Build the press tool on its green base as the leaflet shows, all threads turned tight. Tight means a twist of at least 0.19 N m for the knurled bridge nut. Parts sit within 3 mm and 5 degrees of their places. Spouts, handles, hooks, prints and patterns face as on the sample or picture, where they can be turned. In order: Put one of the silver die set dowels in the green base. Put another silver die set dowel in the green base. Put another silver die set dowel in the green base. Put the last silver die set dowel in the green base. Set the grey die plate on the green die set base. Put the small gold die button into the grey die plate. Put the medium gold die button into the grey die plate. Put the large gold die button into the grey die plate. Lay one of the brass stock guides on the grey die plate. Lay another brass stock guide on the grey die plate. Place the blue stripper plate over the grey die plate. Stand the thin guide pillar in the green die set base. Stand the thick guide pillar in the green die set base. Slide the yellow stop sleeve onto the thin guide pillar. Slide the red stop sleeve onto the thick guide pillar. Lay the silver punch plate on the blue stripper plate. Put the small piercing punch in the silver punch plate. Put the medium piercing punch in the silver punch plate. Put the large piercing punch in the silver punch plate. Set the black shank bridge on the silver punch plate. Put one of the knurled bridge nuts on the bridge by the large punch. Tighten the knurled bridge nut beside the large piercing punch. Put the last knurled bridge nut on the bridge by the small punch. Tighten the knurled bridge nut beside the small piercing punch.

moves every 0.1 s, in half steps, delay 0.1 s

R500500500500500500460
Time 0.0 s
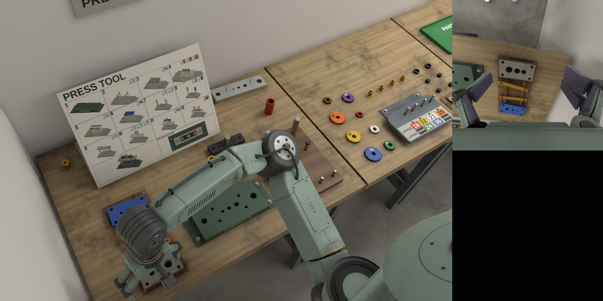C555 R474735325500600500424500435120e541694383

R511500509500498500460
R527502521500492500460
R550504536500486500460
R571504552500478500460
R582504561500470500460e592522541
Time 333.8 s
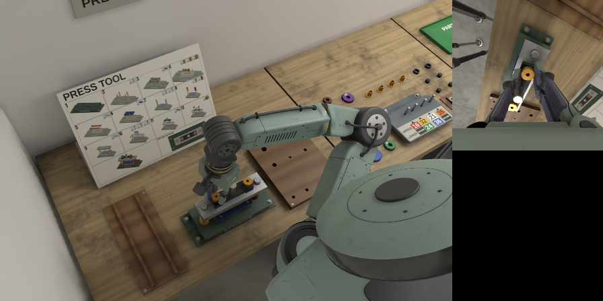C555 R510732376500600499416501554023e596687401

hold
hold
R500500500500512500500
R500500500500526500500
R500500500500534500500e510472477
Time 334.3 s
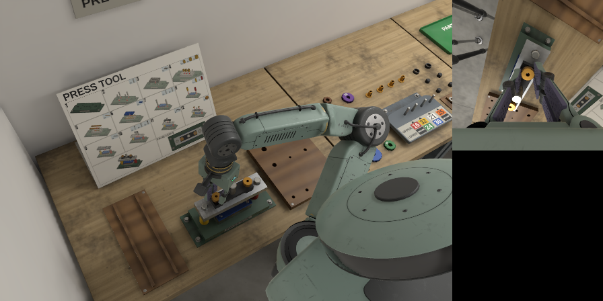C555 R510732376500600499418501558023e595688401

R500500500500534500500
R500500500500522500500
R500500500500510500500
hold
hold
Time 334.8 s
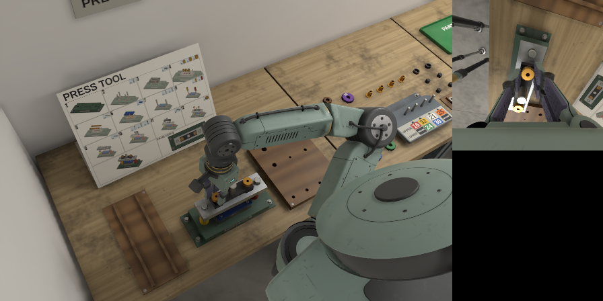C555 R510732376500600499430501571023e597683398

R500500500500502500510
R500500500500502500508
hold
hold
hold
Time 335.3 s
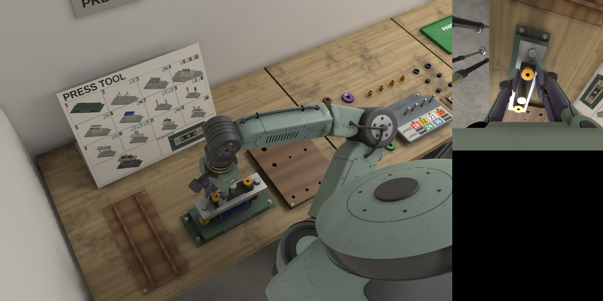C555 R510732376500600499431501572031e597683398

hold
R500486500500500500519
R500472500
R500454500e485508513
R500444500e477510517
R500448500
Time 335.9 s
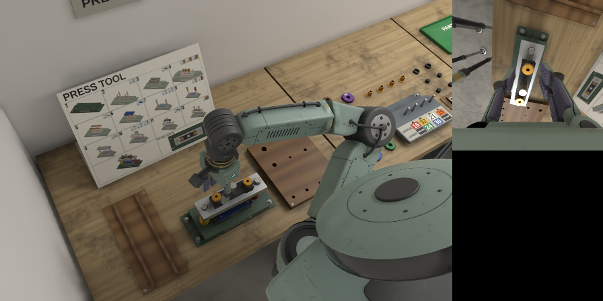C555 R510726376500600499431500572046e596683398

R500460500
R500478497
R500494500
hold
hold
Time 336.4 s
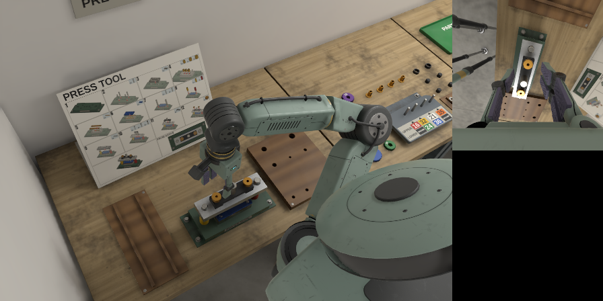C555 R510718376500600499431501572050e594682399

hold
hold
hold
hold
hold
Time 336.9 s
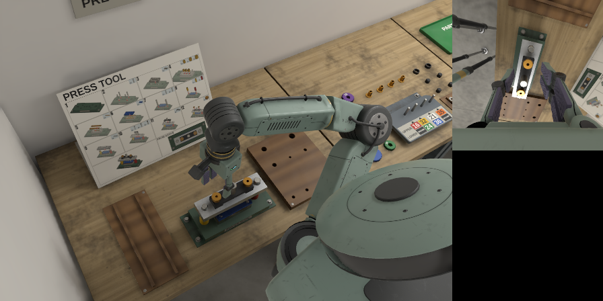C555 R510718376500600499431501572050e594682399

done
